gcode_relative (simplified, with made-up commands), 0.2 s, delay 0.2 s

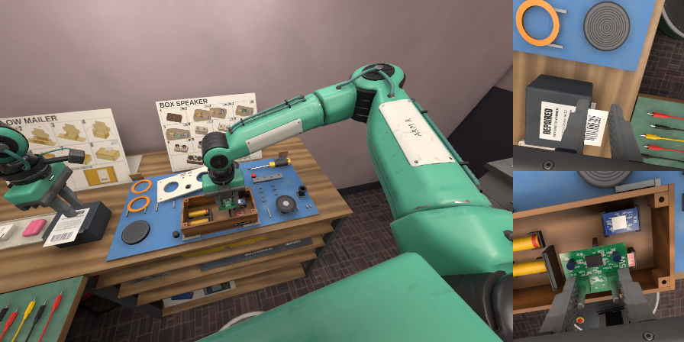R 483 -46 106, 0 -1 -100, -7 -100 1, 41. L 538 343 181, -1 0 -100, -100 8 1, 22. Base. Camera 133 -24 576, 68 -23 -70, -31 -95 0

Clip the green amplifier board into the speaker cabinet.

T1 G91 G1 X-0.7 Y5.2 Z-13.2 A-0.2 B0.1 C-0.2 S30.8
